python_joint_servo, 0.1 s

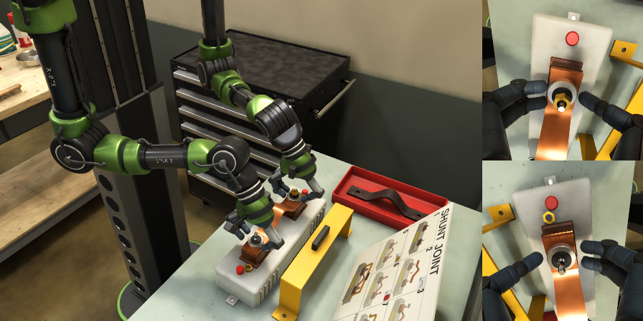R joints -23 -12 111 -18 -66 -150, 426 -106 975, -3 1 -100, -100 9 3, 46, tips 0 -33 130, 12 29 130, -12 30 130. L joints -28 -9 109 -21 -67 -144, 428 77 974, -3 0 -100, 100 9 -3, 37, tips 0 28 129, 12 -27 130, -12 -26 130. Torso joints 816. Base. Camera 755 -584 1683, -47 63 -62, 81 58 -2
right.servo_j([-0.400, -0.202, 1.935, -0.319, -1.146, -2.610])
right.gripper.move(0.046)
right.move_thumb(0.000, -0.033, 0.130)
right.move_index(0.012, 0.029, 0.130)
right.move_middle(-0.012, 0.030, 0.130)
left.servo_j([-0.485, -0.164, 1.897, -0.373, -1.172, -2.521])
left.gripper.move(0.037)
left.move_thumb(0.000, 0.028, 0.129)
left.move_index(0.012, -0.027, 0.130)
left.move_middle(-0.012, -0.026, 0.130)
torso.move(0.816)
base.move(0.000, 0.000, 0.000)

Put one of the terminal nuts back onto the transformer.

right.servo_j([-0.396, -0.203, 1.938, -0.316, -1.145, -2.615])
right.gripper.move(0.048)
right.move_thumb(0.000, -0.033, 0.129)
right.move_index(0.012, 0.031, 0.130)
right.move_middle(-0.012, 0.031, 0.130)
left.servo_j([-0.486, -0.165, 1.900, -0.375, -1.170, -2.519])
left.gripper.move(0.038)
left.move_index(0.012, -0.026, 0.130)
